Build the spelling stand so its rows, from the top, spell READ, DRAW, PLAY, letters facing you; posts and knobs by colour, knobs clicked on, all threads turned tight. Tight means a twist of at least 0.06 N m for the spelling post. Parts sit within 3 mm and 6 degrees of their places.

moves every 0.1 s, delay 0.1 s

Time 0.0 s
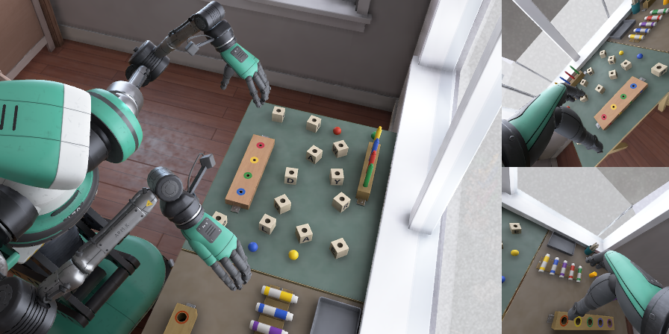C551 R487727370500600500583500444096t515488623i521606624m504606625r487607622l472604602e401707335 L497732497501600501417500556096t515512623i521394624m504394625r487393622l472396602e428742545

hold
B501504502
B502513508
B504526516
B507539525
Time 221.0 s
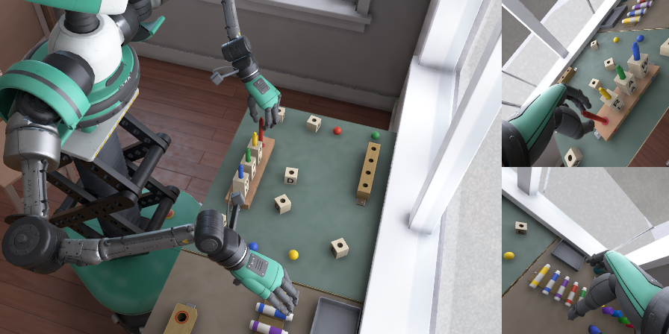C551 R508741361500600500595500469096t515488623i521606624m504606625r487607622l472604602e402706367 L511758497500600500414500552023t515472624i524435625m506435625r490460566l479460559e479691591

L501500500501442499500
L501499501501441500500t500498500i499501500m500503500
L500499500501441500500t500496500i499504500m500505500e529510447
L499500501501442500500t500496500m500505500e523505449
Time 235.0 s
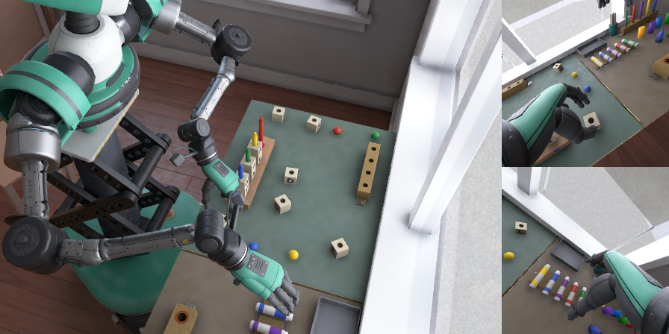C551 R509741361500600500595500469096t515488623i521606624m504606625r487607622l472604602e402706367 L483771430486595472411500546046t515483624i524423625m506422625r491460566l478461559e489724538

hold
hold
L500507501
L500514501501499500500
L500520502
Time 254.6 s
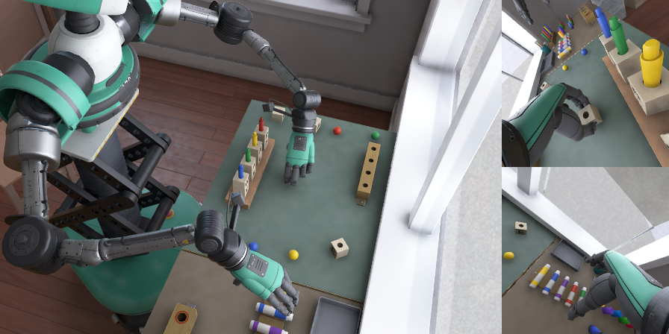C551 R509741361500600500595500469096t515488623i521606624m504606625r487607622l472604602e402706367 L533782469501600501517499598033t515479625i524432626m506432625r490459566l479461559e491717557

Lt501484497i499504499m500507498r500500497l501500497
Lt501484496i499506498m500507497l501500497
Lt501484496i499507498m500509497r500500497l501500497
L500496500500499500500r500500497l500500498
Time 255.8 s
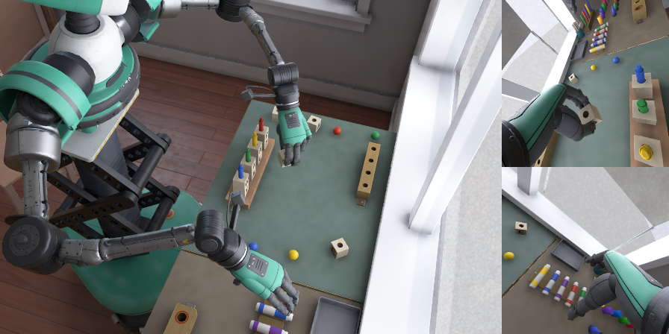C551 R509741361500600500595500469096t515488623i521606624m504606625r487607622l472604602e402706367 L525755466501600501458499591030t515477624i524432626m507432625r490459557l479460552e492704568

L467473486500462500500
L463478483500462500500r499499499l500499499
L459483482500463500500
L459489482500468500500
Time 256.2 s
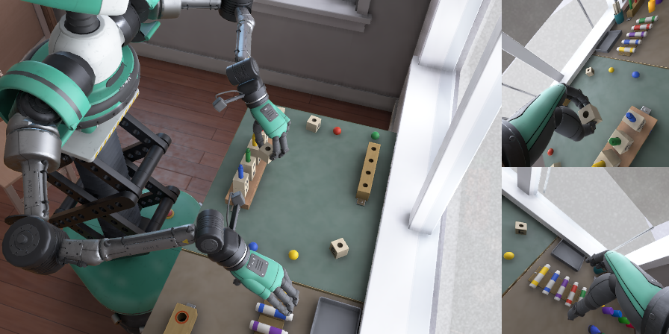C551 R509741361500600500595500469096t515488623i521606624m504606625r487607622l472604602e402706367 L511745460501600500419500558030t515477624i524432626m507432625r490457556l478458551e495703559

L463494484500475500500
L471497488501483501500e505501466
L480499492501490501500
L489500496
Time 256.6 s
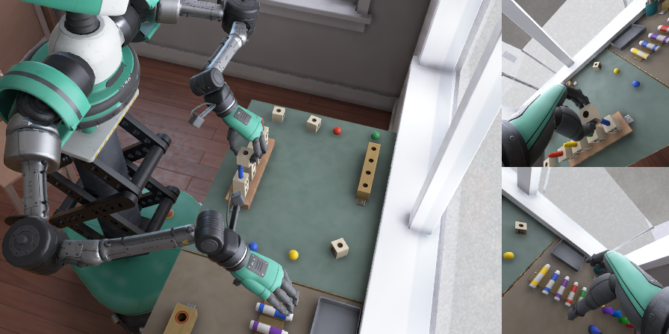C551 R509741361500600500595500469096t515488623i521606624m504606625r487607622l472604602e402706367 L499744455501600500407501536030t515477624i524432626m507432625r490457556l478458551e496705548

L495500498
hold
hold
hold
L500504501500499500500
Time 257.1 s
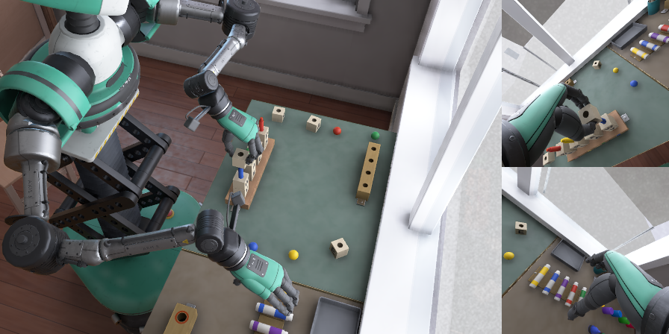C551 R509741361500600500595500469096t515488623i521606624m504606625r487607622l472604602e402707367 L497744454500600500406500534030t515477624i524432626m507432625r490457556l478458551e497705544

L500509501499499499500
L500512501
L499514501
L500516500
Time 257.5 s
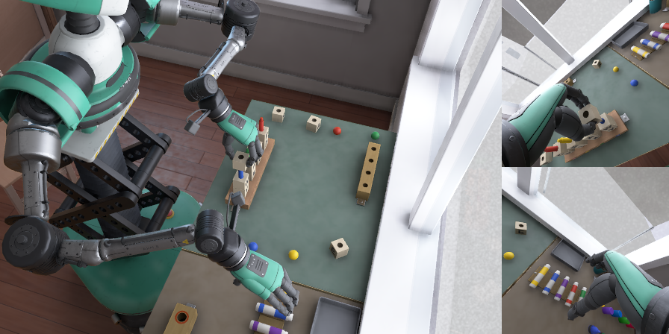C551 R509741361500600500595500469096t515488623i521606624m504606625r487607622l472604602e402707367 L498748454501600499406501533030t515477624i524432626m507432625r490457556l478458551e496707545

L500518500
L500519500
L499520500
L500515500
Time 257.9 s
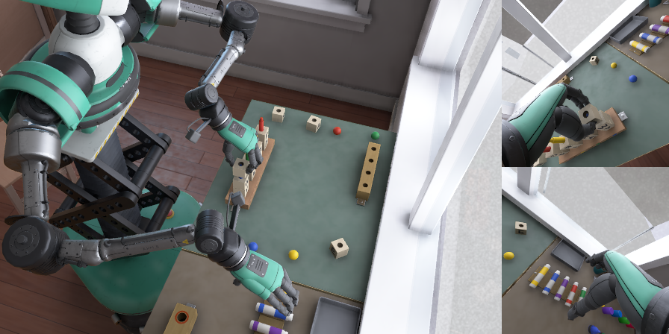C551 R509741361500600500595500469096t515488623i521606624m504606625r487607622l472604602e402707367 L498755454501600500406501533030t515477624i524432626m507433625r490457556l478458551e495709546

L500510500t501489498i499505499m499506499
L500505500t500496500i500502500m500502500e500499501
Lt500501500i500499500m500499500
Lt500501500i500499500
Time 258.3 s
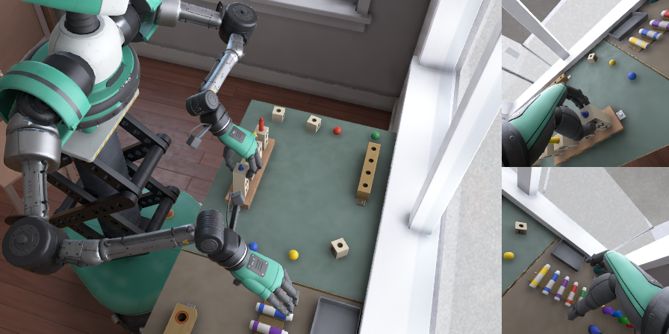C551 R509741361500600500595500469096t515488623i521606624m504606625r487607622l472604602e402706367 L498759454501600499406501533032t515478625i524432626m507432626r490457556l478458551e495711546

Lt500501500i500498500m500498500
Lt500502500i500497500m500498500
Lt500504500i500494500m500494500r500501502l500501501
hold
Lt500501500i500497500r500500505l501502505
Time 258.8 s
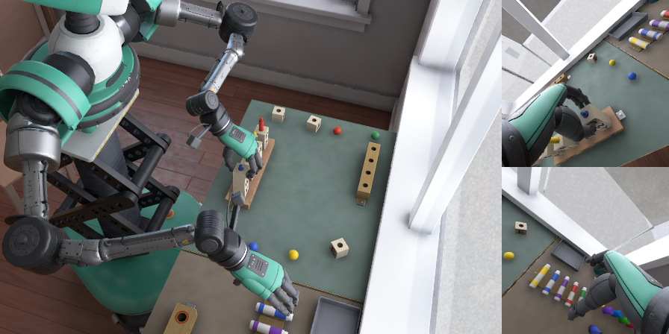C551 R509741361500600500595500469096t515488623i521606624m504606625r487607622l472604602e402706367 L498759454501600499406501533040t515481625i524427626m507427626r490458557l478459551e495711546

L500498500r500501504l501501504
L500492500r500501507l501501506
L502484503t500502500i500498500m500498500
L506476509500501500500r500501503l501501503
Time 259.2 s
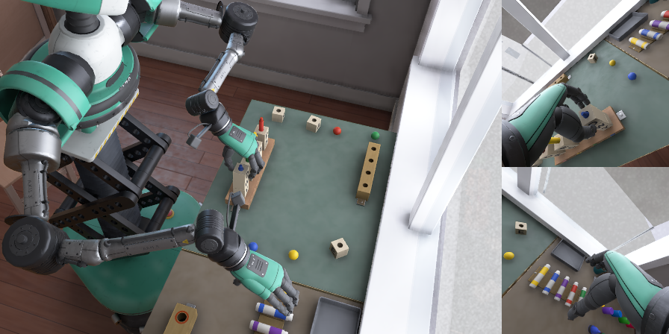C551 R509741361500600500595500469096t515488623i521606624m504606625r487607622l472604602e402706367 L498757454501600499406501533042t515482625i524425626m507425626r490459563l478461557e495710546

L514473517r500500502
L524476528500502500500l500500501
L531481537r500500501e495483545
L534487542500503500500
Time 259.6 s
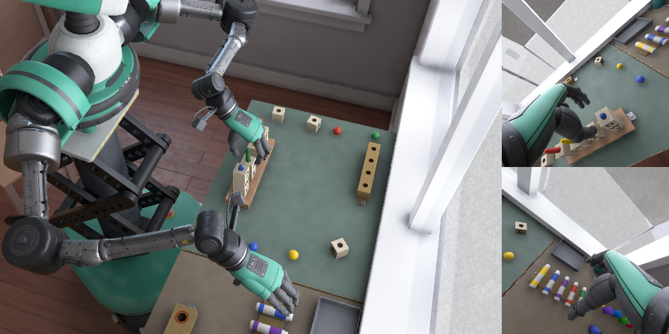C551 R509741361500600500595500469096t515488623i521606624m504606625r487607622l472604602e402706367 L505747462501600499406501535046t515484625i524423626m507423626r490459566l479461559e495704558

L535491542500503500500
L535495542500503501500
L536497542500503500500
L536499543500503500500
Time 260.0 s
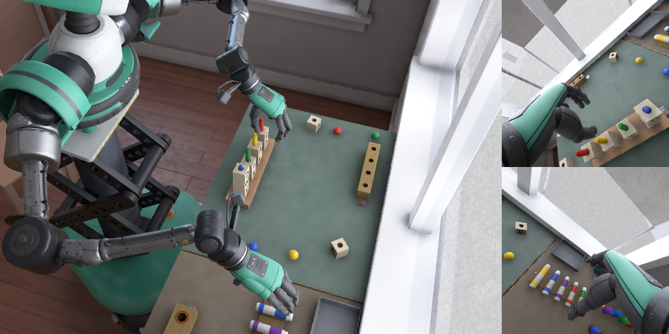C551 R509741361500600500595500469096t515488623i521606624m504606625r487607622l472604602e402706367 L519744479501600499408501539046t515484625i524423626m507423626r490460566l478461559e488701577

L535500543500503500500e480490533
L535501543500503500500
L535504543501503500500
L535508542501503500500
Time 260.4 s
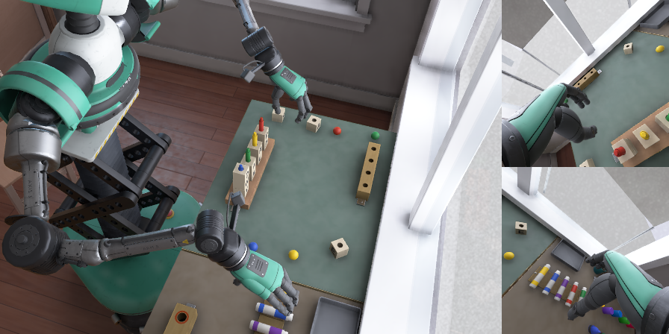C551 R509741361500600500595500469096t515488623i521606624m504606625r487607622l472604602e402707367 L533744497501600500410501543046t515484625i524423626m507423626r490460566l478461559e481697589

L534514540500503500500
L532520539
L529528535500502499500
L524536529500502499500
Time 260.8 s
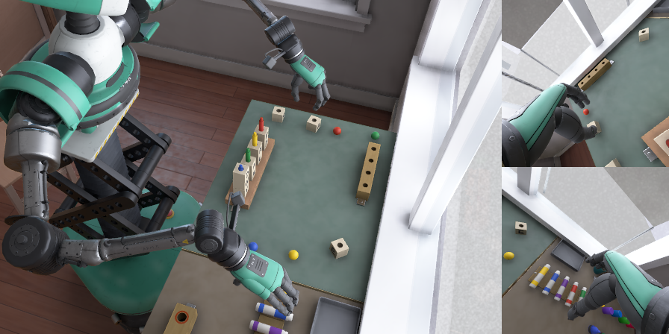C551 R509741361500600500595500469096t515488623i521606624m504606625r487607622l472604602e402707367 L547751513500600500411500546046t515484625i524423626m507423626r490460566l478461559e476698593

L518541522500502500500
L511539514e501507497
L505532507500501500500e503504496
L502522502500501499500e502504497
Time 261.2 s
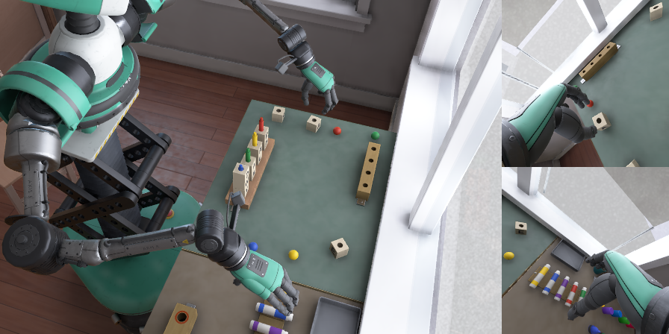C551 R509741361500600500595500469096t515488623i521606624m504606625r487607622l472604602e402706367 L554766521500600500413500549046t515484625i524423626m507423626r490460566l478461559e476701593

L500514501
hold
hold
hold
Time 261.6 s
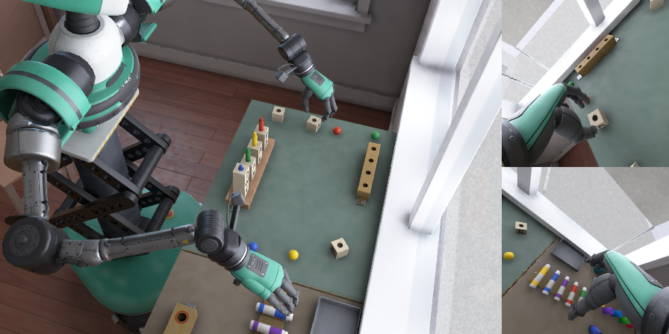C551 R509741361500600500595500469096t515488623i521606624m504606625r487607622l472604602e402706367 L554771521501600500413500549046t515484625i524423626m507423626r490460566l478461559e476702592

L500506500
L500514499
L500519499
L500519500
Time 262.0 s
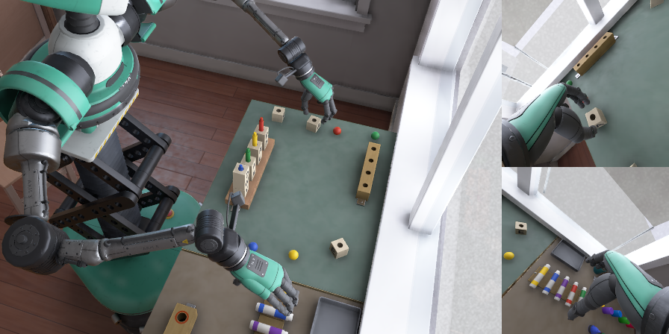C551 R509741361500600500595500469096t515488623i521606624m504606625r487607622l472604602e402706367 L554776521501600500413500550046t515484625i524423626m507423626r490460566l478461559e477704591

L499516500
L499511500t500497500i500504500m500504500
L500506500t500494500i500506500m500506500
Li500506500m500506500
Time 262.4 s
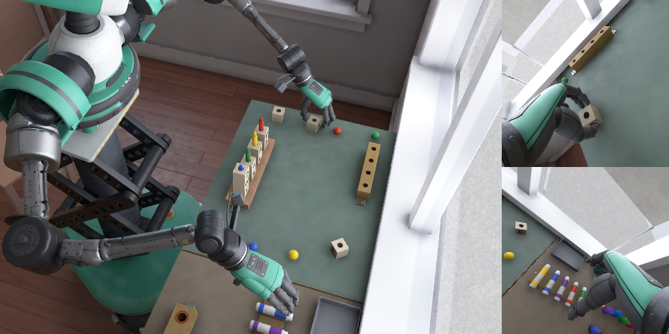C551 R509741361500600500595500469096t515488623i521606624m504606625r487607622l472604602e402706367 L554781521501600500413500549040t515481625i524426626m507426626r490460566l478461559e477706590

L500501500t500495500i500507500m500507500
Lt500495500i500507500m500507500
Lt500495499i500507499m500507499
Li499502499m500502499
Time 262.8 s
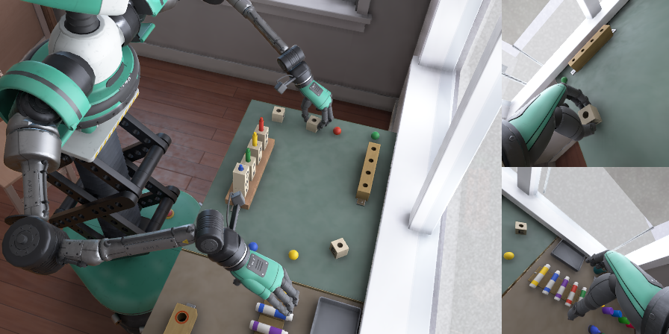C551 R509741361500600500595500469096t515488623i521606624m504606625r487607622l472604602e402706367 L554781521501600500413500549032t515479625i524432626m507432626r490460566l478461559e477706590

Lt501489498i499503499m499503498r500500498l501500498
Lt501483496i499505498m499506497r500500497
Li499507498r500500497l501499497
Lt501484496i499509498m500508497r500500497
